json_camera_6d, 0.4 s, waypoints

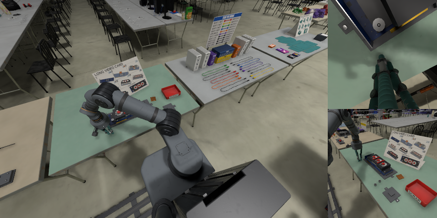R -411 176 842, 0 60 80, 79 -49 37, 19. Base. Camera 799, 0 -59 -80
{"arm": {"position": [-0.411, 0.176, 0.842], "rotation": [-0.612, -0.636, 0.470, 0.791, -0.491, 0.366], "gripper": 0.019}, "base": [0.000, 0.000, 0.000]}

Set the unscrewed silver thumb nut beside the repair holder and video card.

{"arm": {"position": [-0.411, 0.177, 0.844], "rotation": [-0.614, -0.633, 0.471, 0.789, -0.494, 0.365], "gripper": 0.029}, "base": [0.000, -0.001, 0.000]}
